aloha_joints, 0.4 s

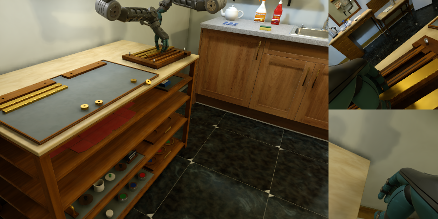R joints -31 16 3 126 11 -58 8, 364 -292 974, 0 0 -100, 100 0 0, 26, tips 15 27 124, 24 67 125, 6 67 125, -10 40 66. L joints 15 4 -79 86 -129 85 87, 113 -109 881, 3 -1 -100, 97 23 3, 17, tips 14 -30 124, 24 -62 125, 6 -62 125, -10 -43 56. Torso joints 579. Base. Camera -983 887 1295, 62 -60 -50, -67 -74 5
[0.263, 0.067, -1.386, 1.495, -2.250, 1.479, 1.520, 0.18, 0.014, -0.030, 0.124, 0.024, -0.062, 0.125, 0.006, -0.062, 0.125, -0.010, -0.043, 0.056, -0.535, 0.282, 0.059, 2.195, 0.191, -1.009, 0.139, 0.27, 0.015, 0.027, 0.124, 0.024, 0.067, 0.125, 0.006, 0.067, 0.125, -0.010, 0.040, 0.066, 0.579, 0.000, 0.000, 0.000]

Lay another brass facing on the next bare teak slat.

[0.256, 0.059, -1.377, 1.436, -2.229, 1.449, 1.483, 0.02, 0.016, -0.046, 0.119, 0.022, -0.053, 0.123, 0.006, -0.056, 0.122, -0.010, -0.043, 0.056, -0.535, 0.282, 0.059, 2.195, 0.192, -1.009, 0.139, 0.27, 0.015, 0.027, 0.124, 0.024, 0.067, 0.126, 0.006, 0.067, 0.126, -0.010, 0.040, 0.066, 0.579, 0.000, 0.000, 0.000]
